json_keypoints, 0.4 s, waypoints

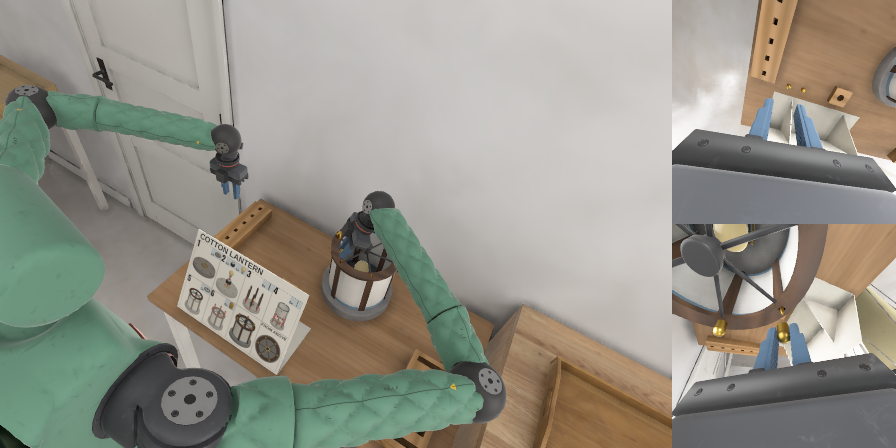R 721 -202 1056, -19 29 -94, -84 -55 0, 17. L 702 214 1082, 0 0 -100, 5 -100 0, 30. Base. Camera 2 -463 1981, 63 26 -73, 49 -86 11
{"right": {"points": [743.5, -237.3, 1168.5, 736.5, -192.3, 1055.9, 705.3, -212.6, 1055.9]}, "left": {"points": [702.6, 213.5, 1202.0, 703.7, 188.9, 1081.9, 701.0, 238.8, 1082.1]}, "base": [0.0, 0.0, 0.000]}

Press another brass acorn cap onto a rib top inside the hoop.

{"right": {"points": [743.8, -238.2, 1152.0, 729.9, -198.5, 1039.2, 713.1, -209.4, 1039.2]}, "left": {"points": [702.3, 213.5, 1201.9, 703.8, 189.2, 1081.8, 701.0, 239.1, 1082.0]}, "base": [0.0, 0.1, 0.001]}
